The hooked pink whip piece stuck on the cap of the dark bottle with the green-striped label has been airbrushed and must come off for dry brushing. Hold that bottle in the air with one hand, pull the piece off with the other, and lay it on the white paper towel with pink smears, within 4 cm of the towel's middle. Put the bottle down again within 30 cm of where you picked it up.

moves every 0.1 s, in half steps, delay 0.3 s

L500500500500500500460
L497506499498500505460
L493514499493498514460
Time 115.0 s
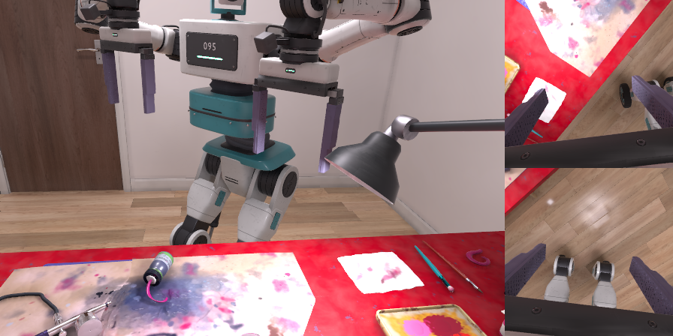C522 R429546457500600500420500560128e387495517 L519554401500600500420500560128e578485447

L491522499489496520460
L487526501486496523468
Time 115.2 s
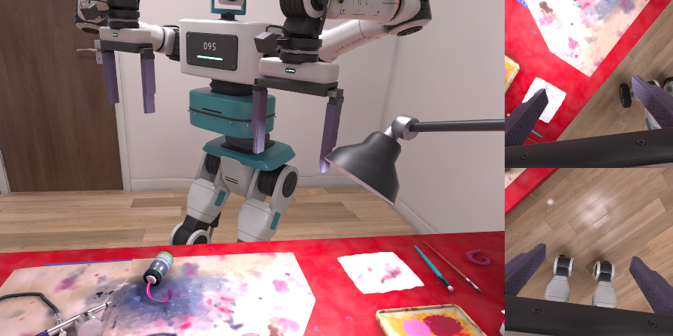C522 R429546457500600500420500560128e387495517 L519554401499600500420500560127e578485447

L486530504485496526500
L482532503485496526500
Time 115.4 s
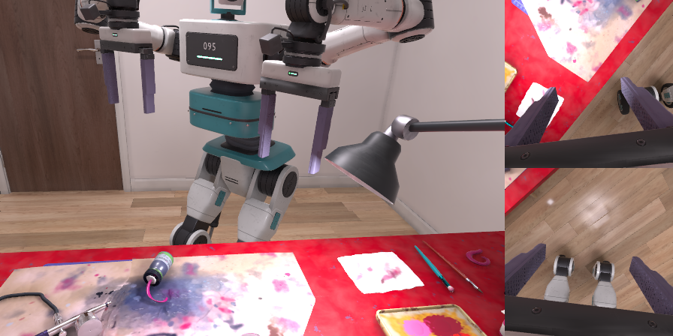C522 R429546457500600500420500560128e387495517 L518556401493600496419497559088e581489448

L462548507483490531500e516678522
L438566513479482537500e499684539
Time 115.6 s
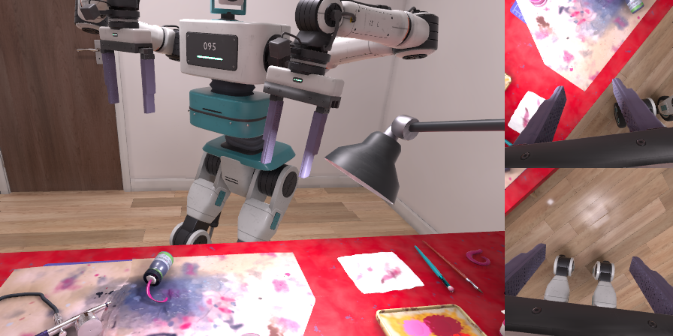C522 R429546457500600500420500560128e387495517 L517559401484598490419492558064e587498450

L442556512484480529500e496618536
L456528504492486512500e493528505
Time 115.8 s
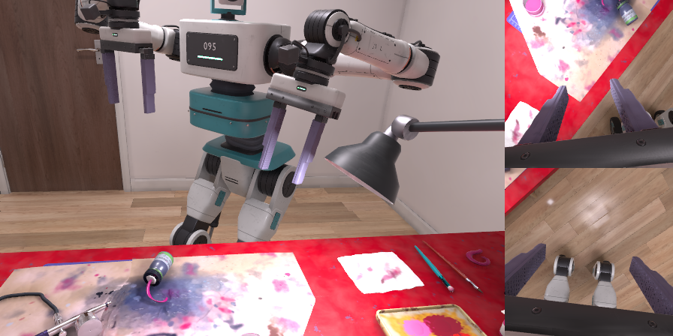C522 R429546457500600500420500560128e387495517 L514563401473595484419487557064e591514452

L467514499499492503500
L470510500500494500500
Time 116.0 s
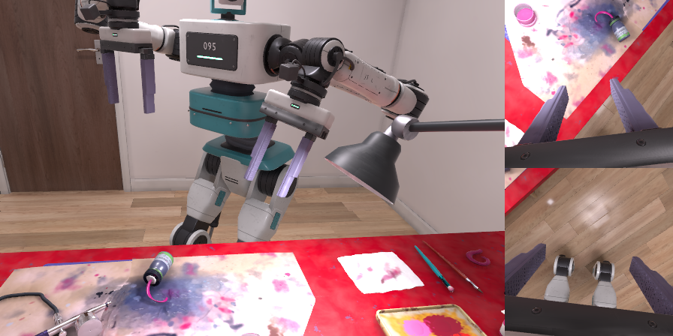C522 R429546457500600500420500560128e387495517 L507570403462589474417480552064e592535456

L470512500500492500500
L470512500498492501500e497438477
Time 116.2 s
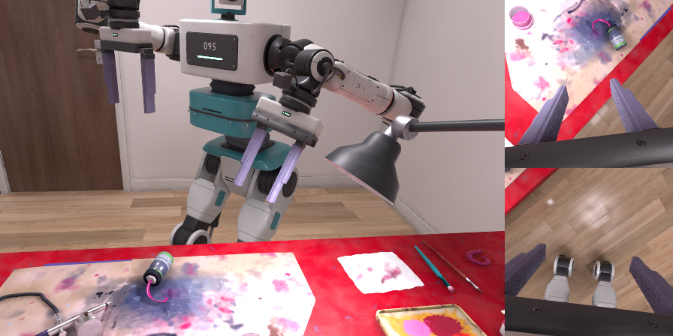C522 R429546457500600500420500560128e387495517 L502572403461587471415479548064e591539457

L473512498499492503500e495458483
L470514495500490500500e472520475
